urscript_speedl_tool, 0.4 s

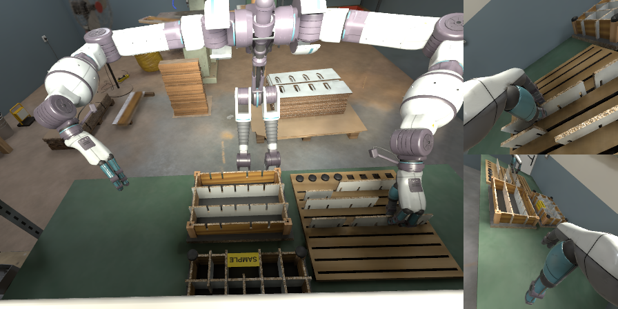R -456 585 512, 0 100 0, 75 0 -66, 119, tips 21 -14 152, 30 130 154, 6 130 155. L 490 700 376, 0 100 -5, 0 5 100, 3, tips 21 -46 154, 30 -69 155, 6 -68 156. Base. Camera 772, -4 71 70, 100 6 0

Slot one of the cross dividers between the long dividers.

speedl(in_tool([0.000, 0.000, 0.000, 0.00, 0.00, 0.00]), a=5) # right
rq_move(0) # right
set_thumb([0.000, 0.000, 0.000]) # right
set_index([0.000, 0.000, 0.000]) # right
set_middle([0.000, 0.000, 0.000]) # right
speedl(in_tool([0.001, -0.001, -0.015, 0.00, 0.00, 0.00]), a=5) # left
rq_move(255) # left
set_thumb([0.003, -0.028, -0.009]) # left
set_index([0.000, 0.012, -0.007]) # left
set_middle([0.000, 0.002, -0.004]) # left
set_base([0.000, 0.000, 0.000])
